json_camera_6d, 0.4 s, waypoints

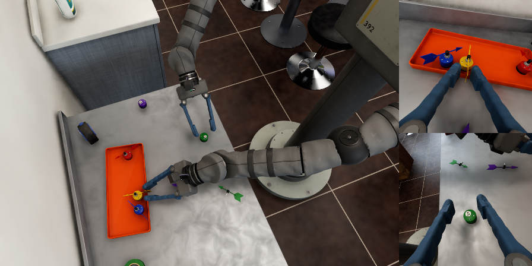R 16 -12 912, 29 94 16, -95 31 -8, 44. L -161 188 850, -85 38 37, -22 -89 41, 19. Camera 884, 1 -43 -90
{"right": {"position": [0.016, -0.012, 0.912], "rotation": [0.127, 0.126, -0.984, -0.948, 0.308, -0.083], "gripper": 0.044}, "left": {"position": [-0.161, 0.188, 0.850], "rotation": [-0.479, -0.270, -0.835, -0.216, -0.886, 0.410], "gripper": 0.019}}

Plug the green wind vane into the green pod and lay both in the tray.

{"right": {"position": [0.016, -0.002, 0.925], "rotation": [0.271, 0.125, -0.955, -0.896, 0.395, -0.203], "gripper": 0.044}, "left": {"position": [-0.156, 0.209, 0.838], "rotation": [-0.479, -0.270, -0.836, -0.215, -0.887, 0.409], "gripper": 0.019}}
